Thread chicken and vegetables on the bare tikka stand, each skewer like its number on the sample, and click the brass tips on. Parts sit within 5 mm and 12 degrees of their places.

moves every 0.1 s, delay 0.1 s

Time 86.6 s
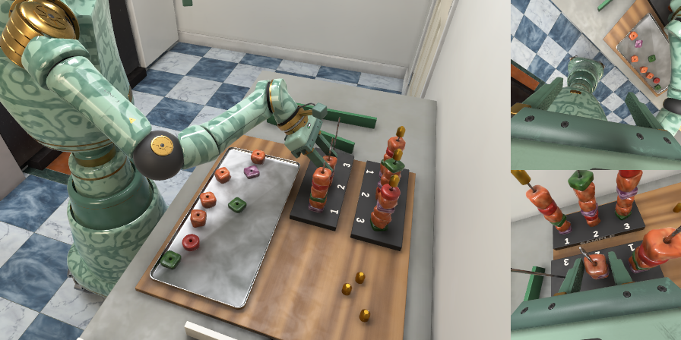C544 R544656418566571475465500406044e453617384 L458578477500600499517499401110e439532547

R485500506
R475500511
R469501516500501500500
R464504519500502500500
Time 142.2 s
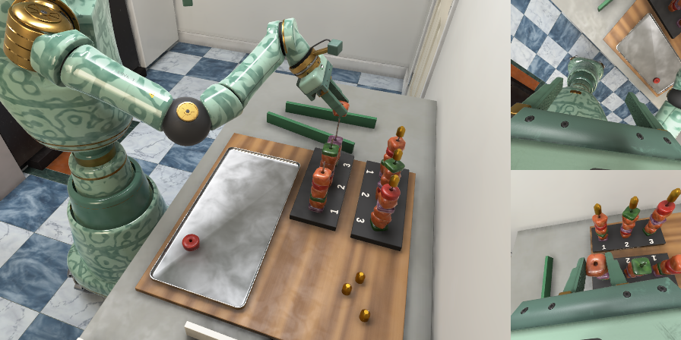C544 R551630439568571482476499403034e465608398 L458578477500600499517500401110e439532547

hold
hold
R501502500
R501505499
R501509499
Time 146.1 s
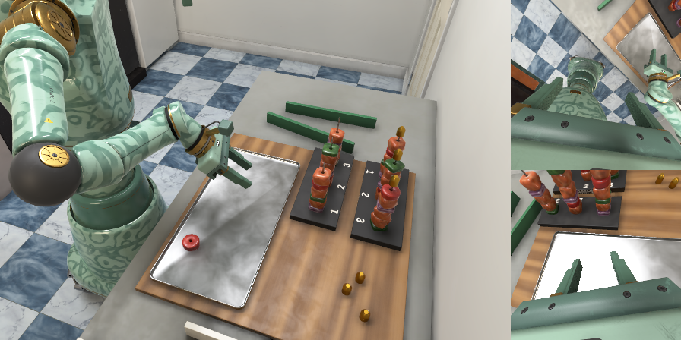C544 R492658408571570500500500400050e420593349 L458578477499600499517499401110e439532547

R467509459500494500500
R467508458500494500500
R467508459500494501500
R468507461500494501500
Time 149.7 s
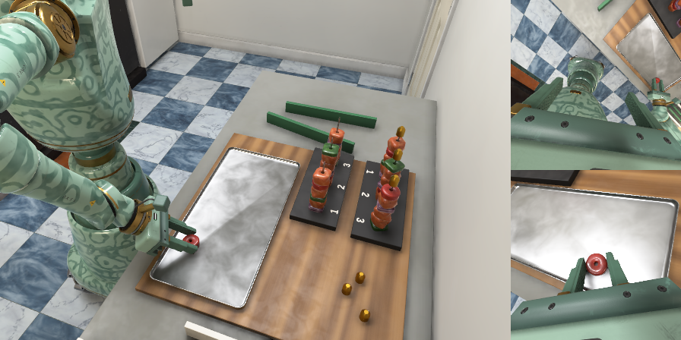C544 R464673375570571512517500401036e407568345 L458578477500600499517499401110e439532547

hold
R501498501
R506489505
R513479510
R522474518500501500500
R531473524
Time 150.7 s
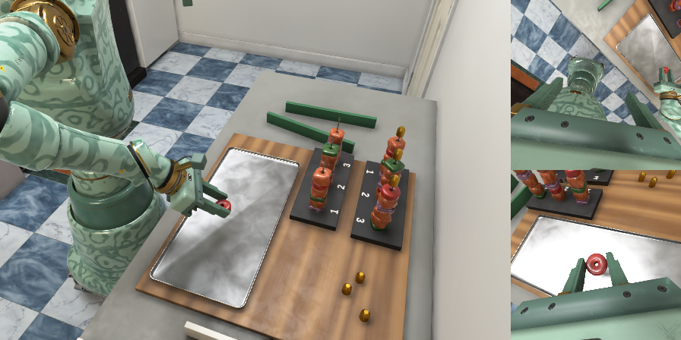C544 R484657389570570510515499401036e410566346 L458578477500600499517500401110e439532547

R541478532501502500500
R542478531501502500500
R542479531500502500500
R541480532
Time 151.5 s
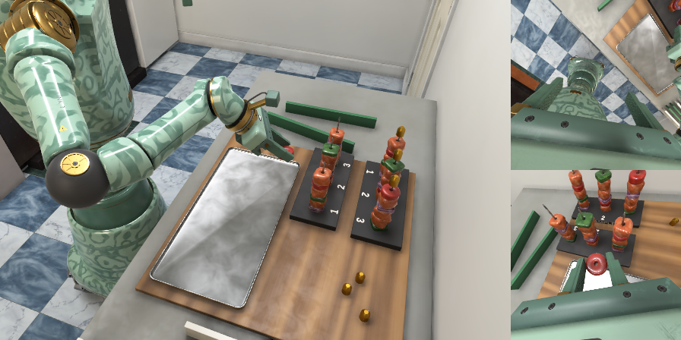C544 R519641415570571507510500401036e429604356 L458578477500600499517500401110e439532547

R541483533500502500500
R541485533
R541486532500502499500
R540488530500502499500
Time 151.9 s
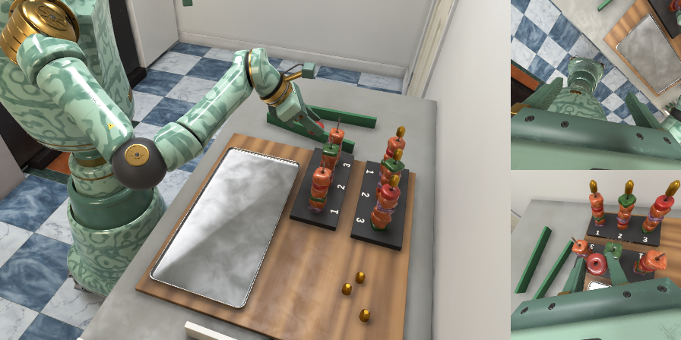C544 R537634429570571506509500400036e447613373 L458578477500600499517500401110e439532547

R534492525
R527496521
R515498511
R506499503500501499500
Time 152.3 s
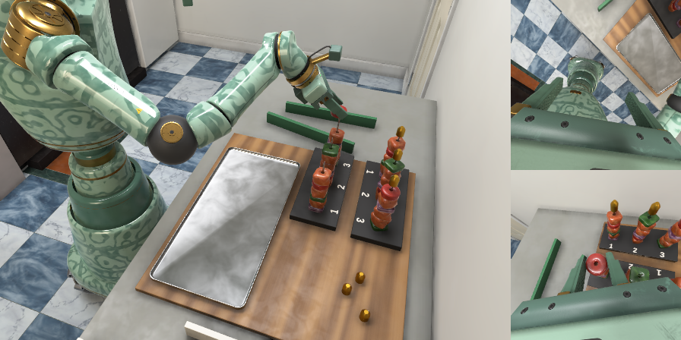C544 R550631440570571505508500400036e459612389 L458578477500600499517500401110e439532547

hold
hold
hold
hold
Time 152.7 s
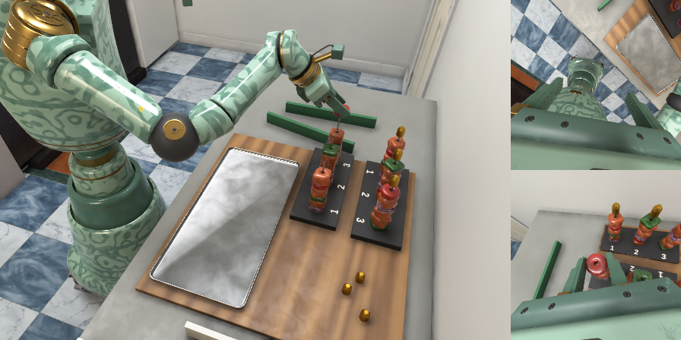C544 R551631439571571505507500400036e460612391 L458578477500600499517499401110e439532547

R499500499
hold
R500500499
hold
hold
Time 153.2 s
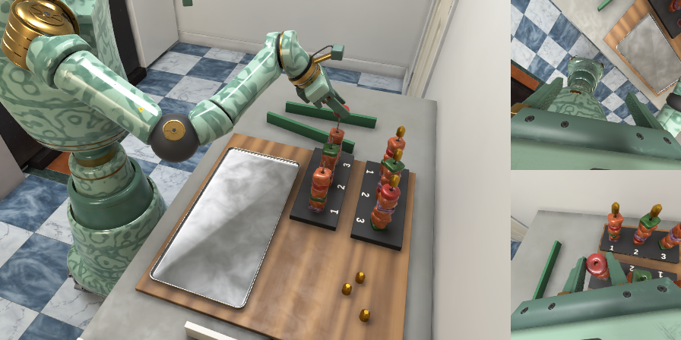C544 R551631439571571505507500400036e460612391 L458578477500600499517499401110e439532547

hold
R498502500
R497505500
R498507500
R499509500
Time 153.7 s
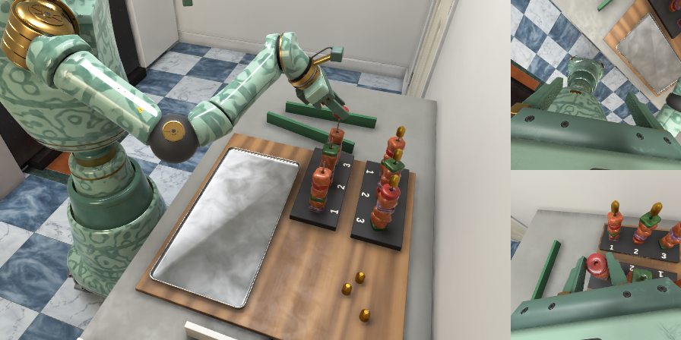C544 R550632439571571505507500400036e459612390 L458578477500600499517499401110e439532547

R499513500
R499517500
R499518500
R499516500
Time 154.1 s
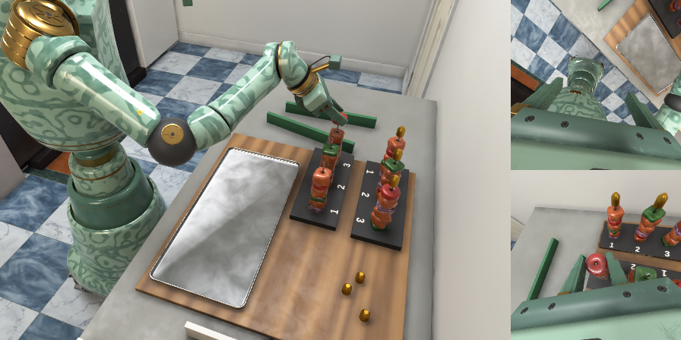C544 R550637439571571505507500400036e458614390 L458578477500600499517499401110e439532547

R499513500
R499511500
R500506500
R500502500
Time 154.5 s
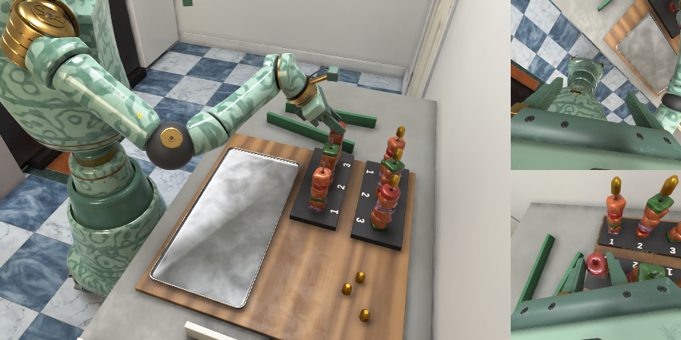C544 R550643439571571505507500400036e457617390 L458578477500600499517499401110e439532547

hold
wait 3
R499498501
hold
hold
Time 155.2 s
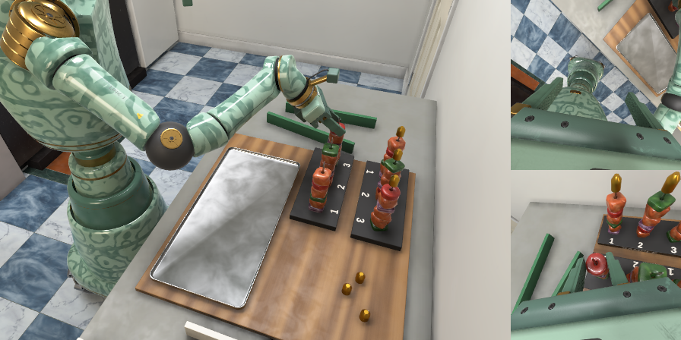C544 R550644439571571505507500400036e457617390 L458578477500600499517499401110e439532547

hold
R500499500500500500512
hold
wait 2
R497494499
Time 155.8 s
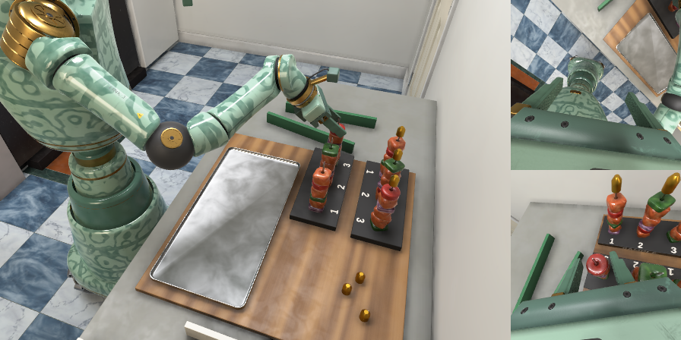C544 R550644439571571505507500400048e457617391 L458578477500600499517499401110e439532547

R494482497501501500500
R491472490501503500500
R490468479500506500500
R490474467499507500500e494493482
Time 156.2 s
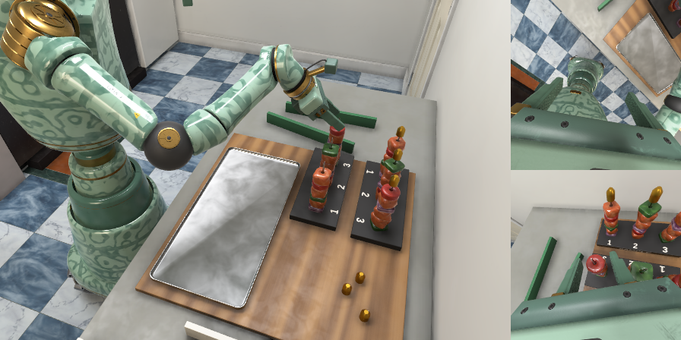C544 R548636437571570503504500400048e457615388 L458578477500600499517499401110e439532547

R492483456500508500500
R494495449500509501500
R497502447500510500500
R498508448499509500500
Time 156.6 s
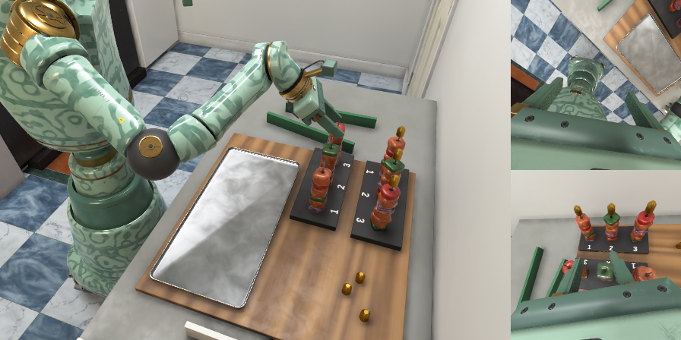C544 R544630418571571495492501400048e453612379 L458578477500600499517499401110e439532547

R499512449500509500500
R500515449500509500482
R500517450500509500500
R500519451500509500500
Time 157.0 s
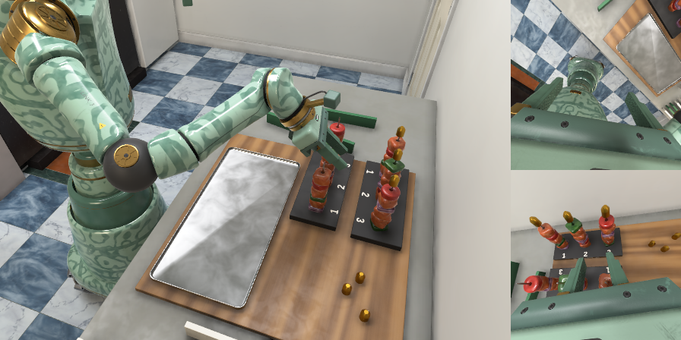C544 R544636397569570486479501402030e445610370 L458578477500600499517499401110e439532547

R501521452499509500500
R501522452499509500500
R501522453500509500500
R500524453500510500500
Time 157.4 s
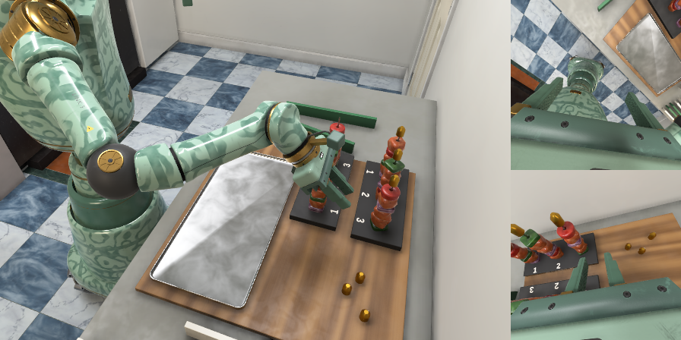C544 R544645377567571476467500406030e440609365 L458578477500600499517499401110e439532547

R501525454500510500500
R501527456500509500500
R501527458500508500500
R500527462500508500500
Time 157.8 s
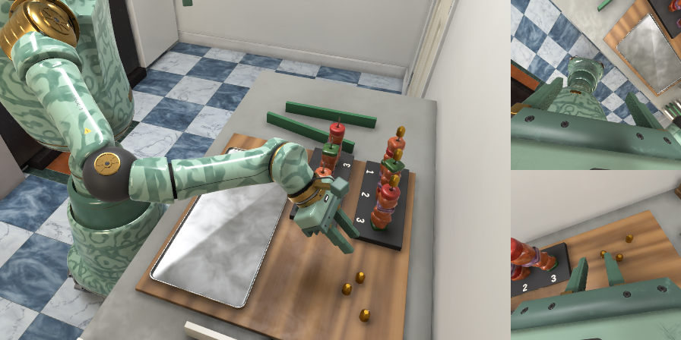C544 R545655358563571468454501411030e439610364 L458578477500600499517499401110e439532547

R499525468499507500500
R499519479499505500500
R499509491
R500501498500501500500
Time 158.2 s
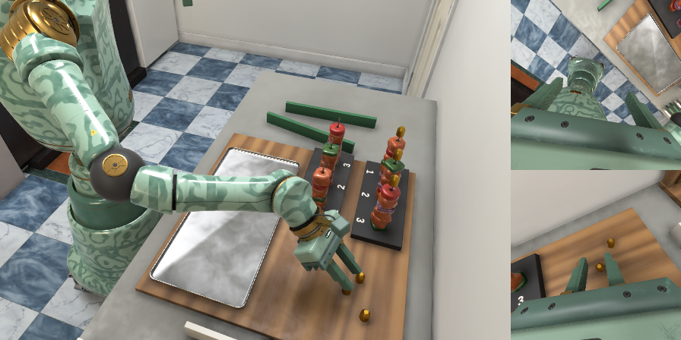C544 R544665346560571462447500415030e440612367 L458578477500600499517499401110e439532547

hold
R500499501
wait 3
R500500501
hold
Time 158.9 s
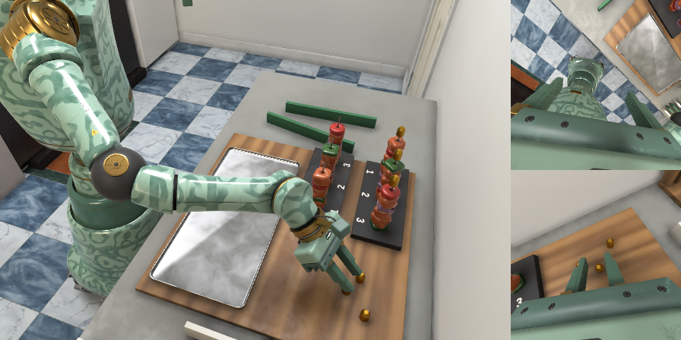C544 R544665346560571462446500416030e440613367 L458578477500600499517499401110e439532547

hold
hold
R499509500
R500519500
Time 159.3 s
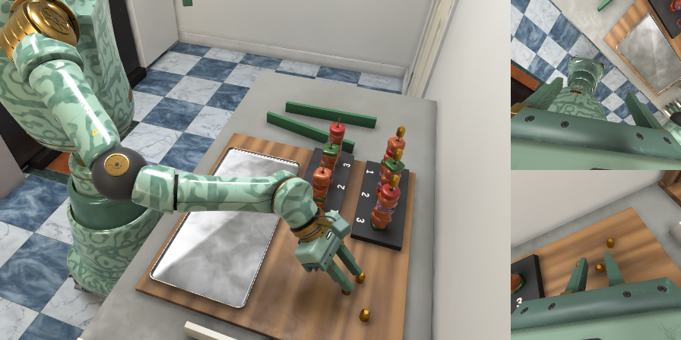C544 R545665346560571462447500416030e441613367 L458578477500600499517499401110e439532547

R500522500
R500516500
R499509500
hold
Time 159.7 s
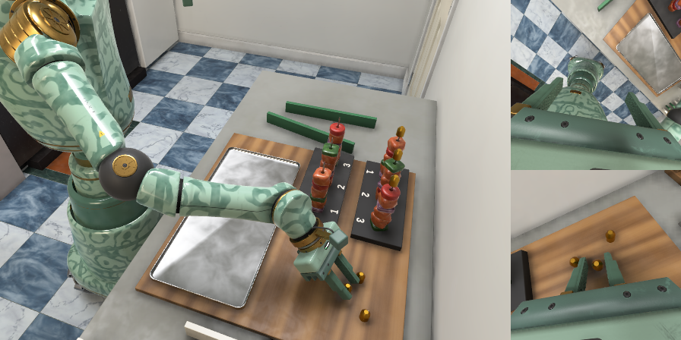C544 R545673346560571462447500416030e442616370 L458578477500600499517500401110e439532547

hold
R500499501500500500470
hold
hold
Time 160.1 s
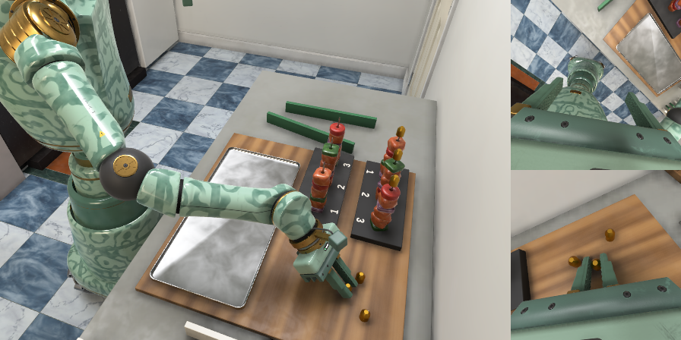C544 R545673346560571462447500416017e442616370 L458578477500600499517499401110e439532547

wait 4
R499500500
R499499499
R499499499
hold
hold
R499487505
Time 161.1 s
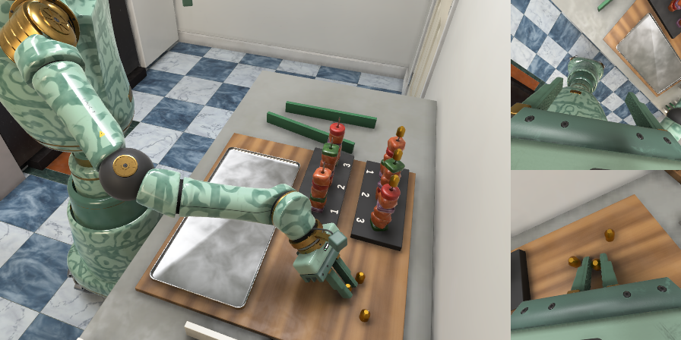C544 R545673346560571462447500416017e442616370 L458578477500600499517500401110e439532547

R497474511
R495465520
R494463529
R493462536
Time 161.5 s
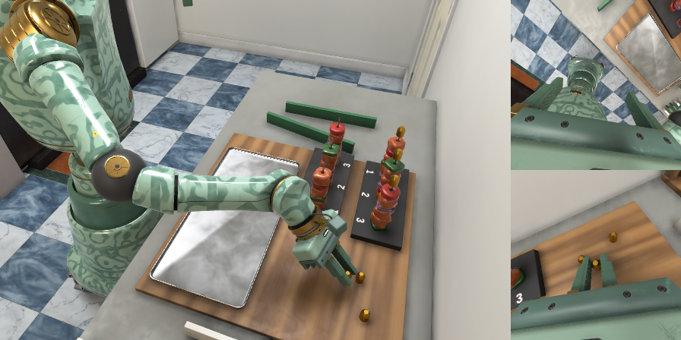C544 R544665350560571462447500415017e440614367 L458578477499600499517500401110e439532547

R493462540
R492463543
R492464544
R492466544
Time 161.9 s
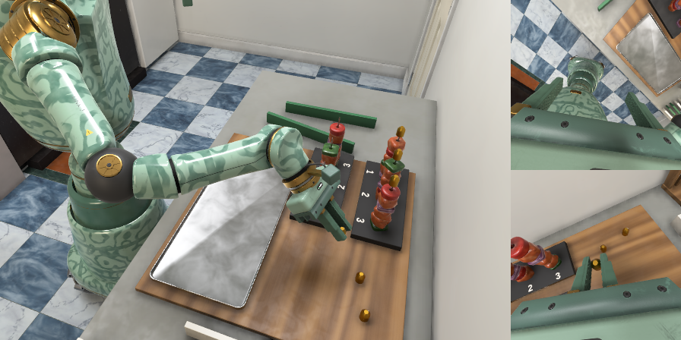C544 R541650366560570462447500415017e439611365 L458578477499600499517500401110e439532547

R492467545
R492469545
R492473544e516508520
R493480539
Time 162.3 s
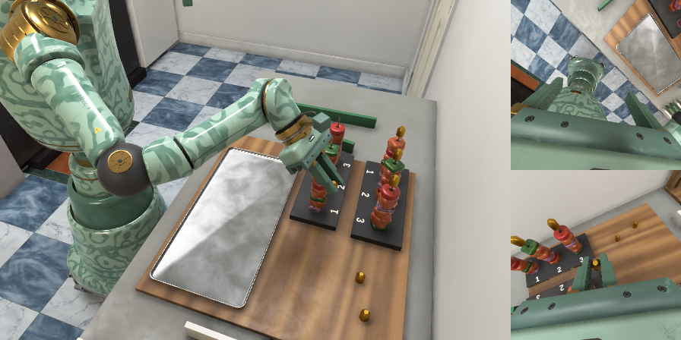C544 R538637385560571462447500415017e444612369 L458578477499600499517500401110e439532547

R494486533
R496493520
R499497507
hold
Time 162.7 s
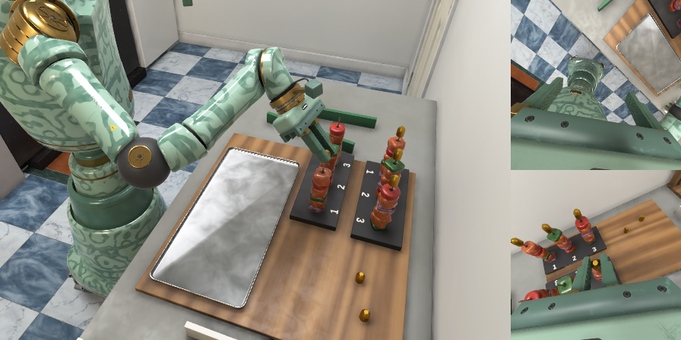C544 R536631398560571462447500415017e449614376 L458578477500600499517500401110e439532546

hold
R499503501
R500506502
R500508501
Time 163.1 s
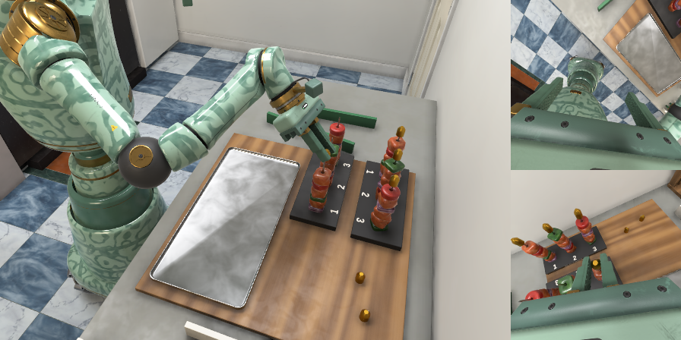C544 R536631398560571462447500415017e449614376 L458578477500600499517499401110e439532547

R500509500
R499509500
R499507500
R499504500
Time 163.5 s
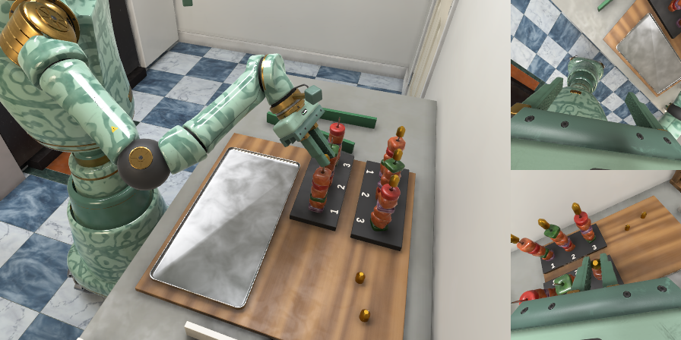C544 R536635398560571462447500415017e448616376 L458578477500600499517499401110e439532547

hold
hold
hold
R499503500
R499507500
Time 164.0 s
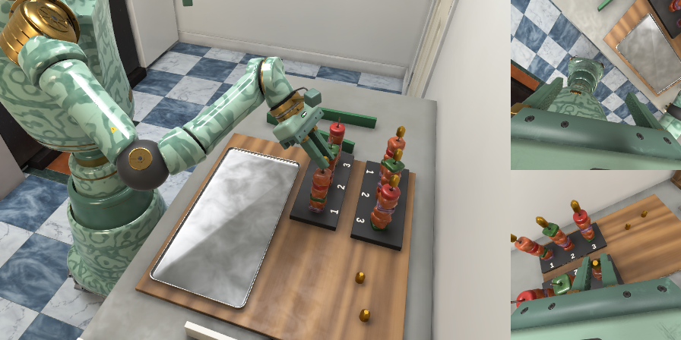C544 R536636398560571462447500415017e448616376 L458578477500600499517499401110e439532547

R499511500
R500515500
R499515500
hold
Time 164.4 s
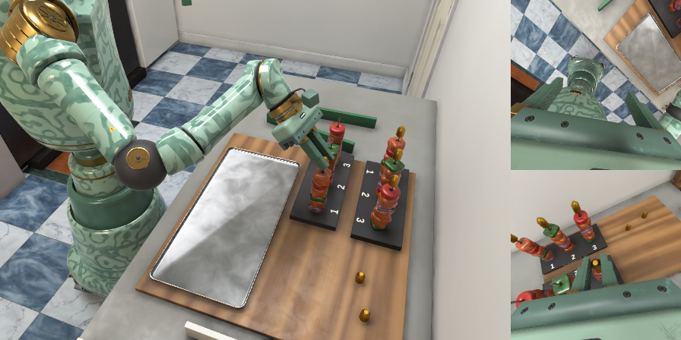C544 R536636398562569462446501416017e447616376 L457578477500600499517499401110e439532547

hold
hold
R500510500
R500506500
R500502500
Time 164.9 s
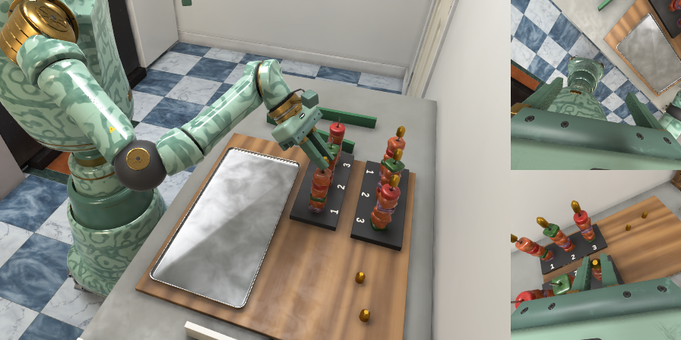C544 R536637398562569461446501416017e447616376 L457578477500600499517499401110e439533547

R499499500
R499498500
hold
hold
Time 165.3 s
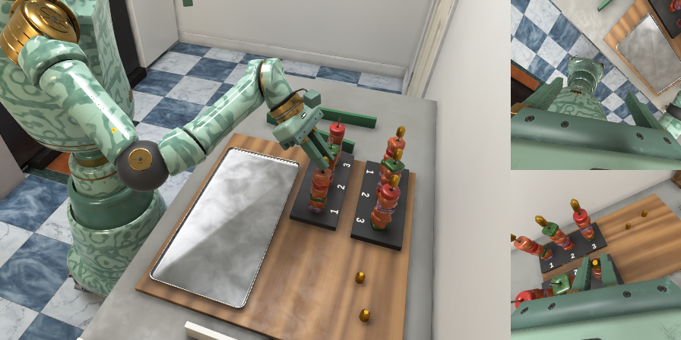C544 R536637398560571462447500415017e448616376 L458578477499600499517500401110e439532547

R499498500500500500511
hold
hold
hold
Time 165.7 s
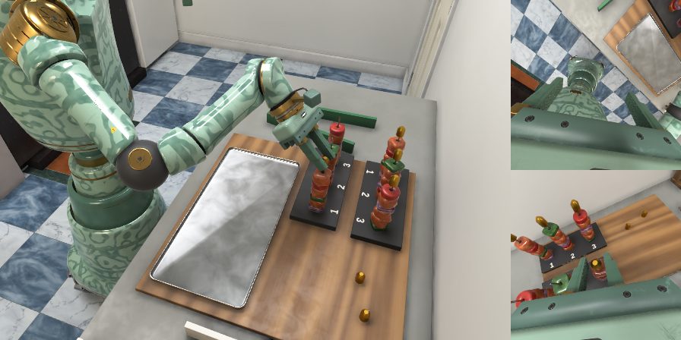C544 R536636398560570462447500415028e448616376 L458578477500600499517499401110e439532547

R501494498
R502483494
R505480484500499500500
R511489471500498500500
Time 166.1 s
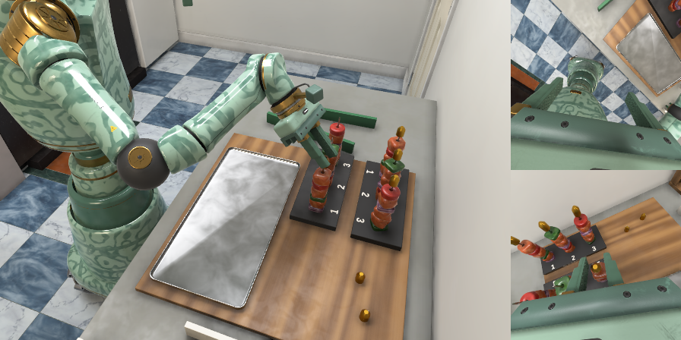C544 R536632397560571462447500415028e448615376 L458578477500600499517499401110e439532547

R515504461500498500500
R516516457500498500500
R515525458500497500503
R515530460500497500500
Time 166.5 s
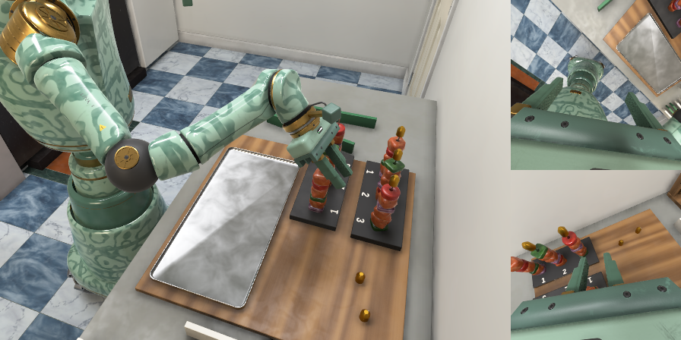C544 R542635381561571464449500414028e446611370 L458578477500600499517499401110e439532547

R514533462500497499500
R514536463500497499500
R513537465
R512537467500498499500
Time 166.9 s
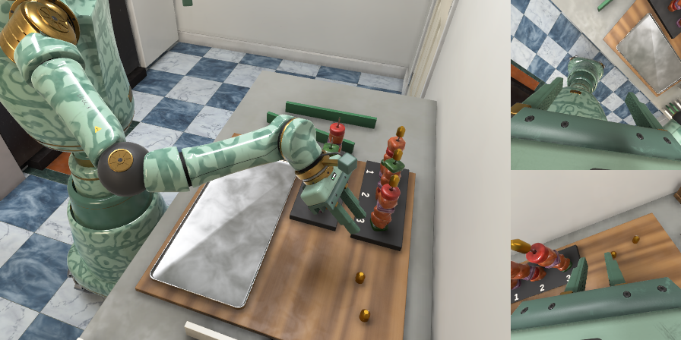C544 R548649365562571467453500412031e443611368 L458578477500600499517499401110e439532547

R510537472500497500500
R508533478
R505524485499498499500
R502512494499499499500
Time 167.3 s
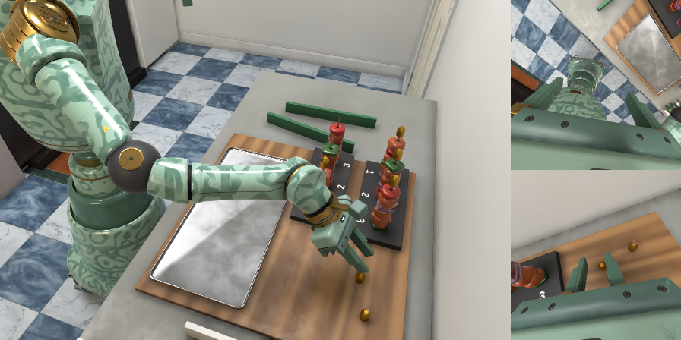C544 R552663353563571469455500411031e446613372 L458578477500600499517499401110e439532547

hold
R499500501
hold
R500506500
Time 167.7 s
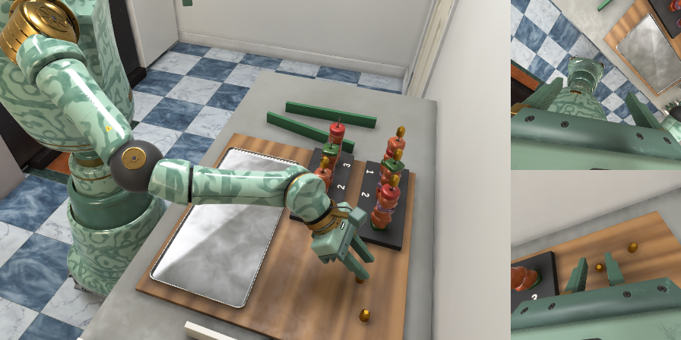C544 R553665353564571469456500410031e446614373 L458578477500600499517499401110e439532547

R500516500
R500522501
R499520500
R499513500
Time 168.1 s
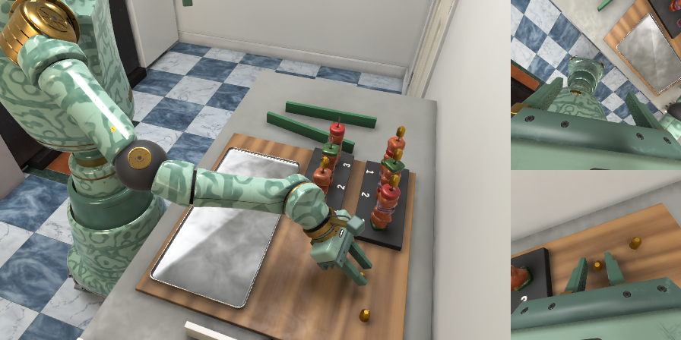C544 R553671353564571469456500410031e447615375 L458578477500600499517499401110e439532547

R499506500
hold
hold
R500499500500500500469
hold
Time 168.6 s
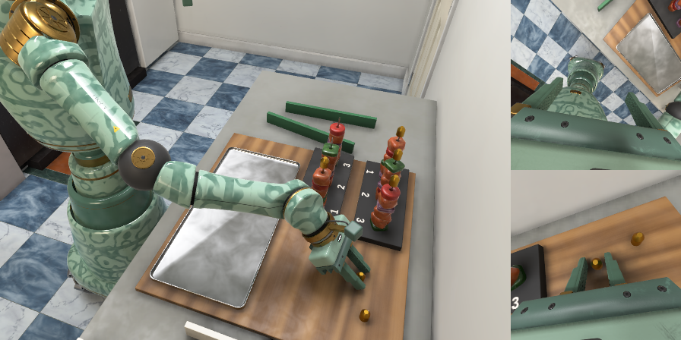C544 R553674352564571468456500410031e448617377 L458578477500600499517499401110e439532547

hold
hold
hold
hold
hold
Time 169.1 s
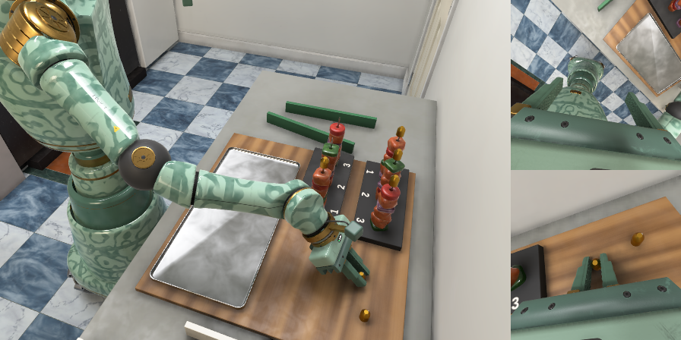C544 R553674352564571469456500410017e448616377 L458578477500600499517499401110e439532547

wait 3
R499487501
R499473503500499500500
R498462507501497500500
R498457513501495500500
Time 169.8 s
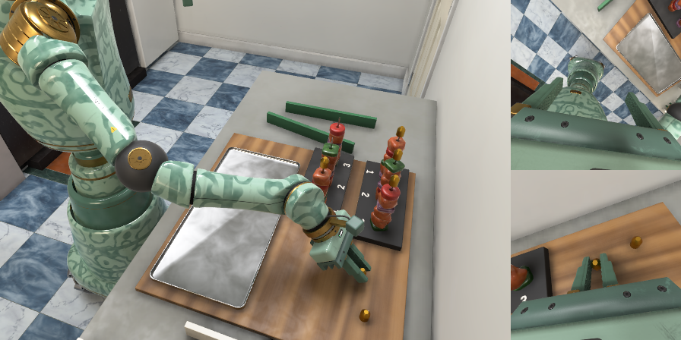C544 R553669353564571469456500410017e447615374 L458578477499600499517500401110e439532547

R497456521500495500500
R495458529500495500500
R494463536500494500500
R493467541500494500500
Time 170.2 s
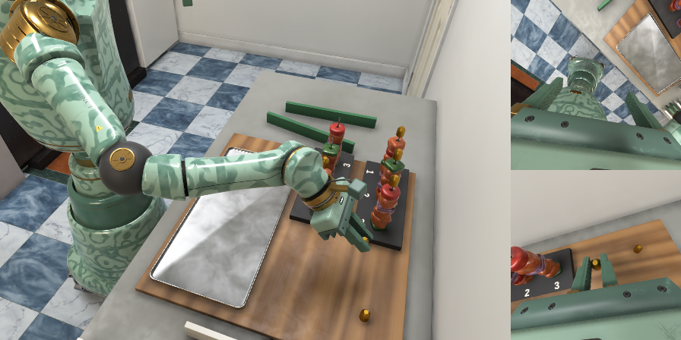C544 R551652361566571473462500407017e443610368 L458578477499600499517500401110e439532547

R493472545500494500500
R493475547500494500500
R493479549501494500500
R492481550501494500500
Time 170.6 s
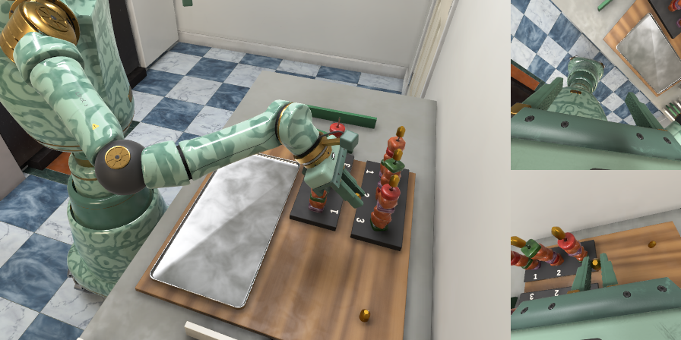C544 R549640379568570479470500404017e443608367 L458578477499600499517500401110e439532547

R492485551500494501500
R492487551500494501500
R492489550500494500500
R492491547500495500500e511508518
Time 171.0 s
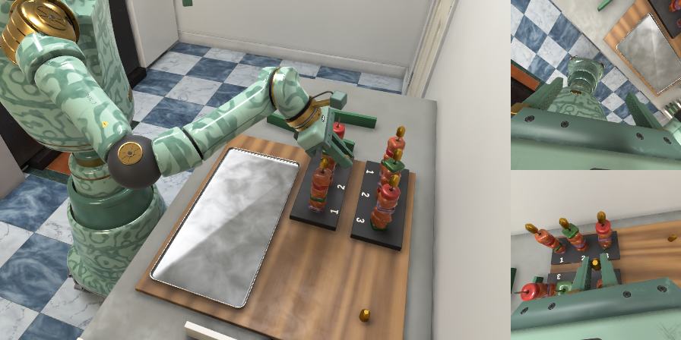C544 R546634400569571485479500402017e448610372 L458578477500600499517500401110e439532547

R493494540500496500500e510508518
R495496532500496500500
R497498519
hold
